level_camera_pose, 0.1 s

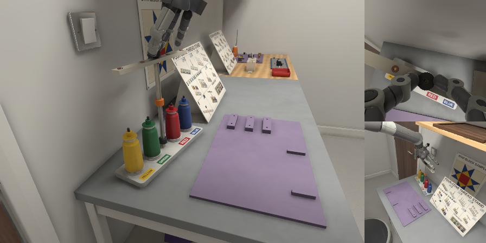R -71 78 611, -51 86 9, 18 1 98, 22, tips 0 -22 177, 30 126 155, 0 23 179, -30 126 155. Base. Camera 404, -2 44 90, 100 4 0
R482520403449586509518501598022t500500500i500500500m500500500r500500500 B500500500

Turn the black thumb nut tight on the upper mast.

R482520403454586522544500590007t500505499i500499501m500496499
